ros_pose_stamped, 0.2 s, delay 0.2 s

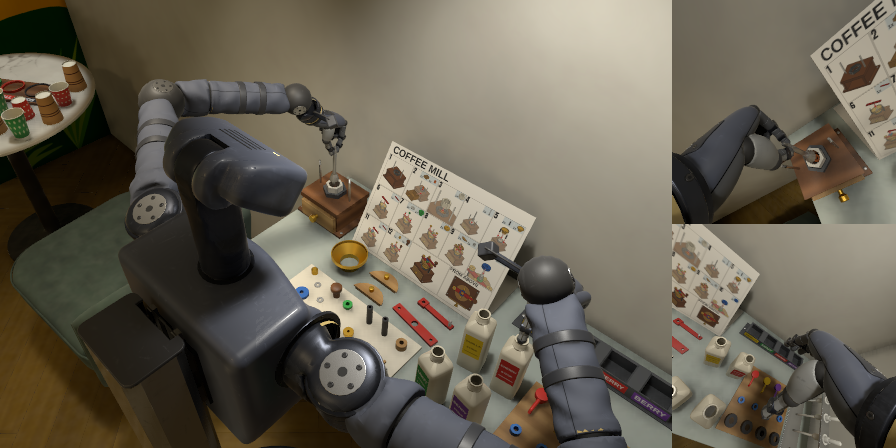R 440 -329 1140, 0 0 -100, 100 0 0, 96, tips 15 -12 123, 21 106 124, 4 106 125, -13 107 122, -28 104 102. L 641 374 1028, 0 0 -100, -100 2 0, 0, tips 15 -39 124, 16 -56 125, 6 -45 63, -10 -42 56, -22 -42 51. Base. Camera -221 -497 1939, 51 51 -70, 70 -71 -1
right_pose: {position: {x: 0.4405, y: -0.3289, z: 1.1398}, orientation: {x: -0.707, y: -0.707, z: 0.000, w: 0.001}}
right_gripper: {position: 0.0960}
right_thumb: {thumb_x: 0.0149, thumb_y: -0.0120, thumb_z: 0.1231}
right_index: {index_x: 0.0211, index_y: 0.1056, index_z: 0.1242}
right_middle: {middle_x: 0.0039, middle_y: 0.1063, middle_z: 0.1253}
right_ring: {ring_x: -0.0125, ring_y: 0.1067, ring_z: 0.1216}
right_little: {little_x: -0.0281, little_y: 0.1044, little_z: 0.1022}
left_pose: {position: {x: 0.6412, y: 0.3735, z: 1.0278}, orientation: {x: -0.700, y: 0.714, z: -0.001, w: 0.001}}
left_gripper: {position: 0.0000}
left_thumb: {thumb_x: 0.0150, thumb_y: -0.0394, thumb_z: 0.1243}
left_index: {index_x: 0.0163, index_y: -0.0564, index_z: 0.1251}
left_middle: {middle_x: 0.0064, middle_y: -0.0452, middle_z: 0.0631}
left_ring: {ring_x: -0.0104, ring_y: -0.0423, ring_z: 0.0559}
left_little: {little_x: -0.0221, little_y: -0.0421, little_z: 0.0507}
base: {forward: 0.0000, left: 0.0000, turn_left: 0.000}

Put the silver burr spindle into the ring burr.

right_pose: {position: {x: 0.4403, y: -0.3290, z: 1.1398}, orientation: {x: -0.707, y: -0.707, z: 0.000, w: 0.000}}
left_pose: {position: {x: 0.6409, y: 0.3747, z: 1.0194}, orientation: {x: -0.700, y: 0.714, z: -0.001, w: 0.001}}
left_thumb: {thumb_x: 0.0160, thumb_y: -0.0497, thumb_z: 0.1200}
left_index: {index_x: 0.0180, index_y: -0.0457, index_z: 0.1211}
left_ring: {ring_x: -0.0106, ring_y: -0.0425, ring_z: 0.0558}
left_little: {little_x: -0.0215, little_y: -0.0417, little_z: 0.0508}
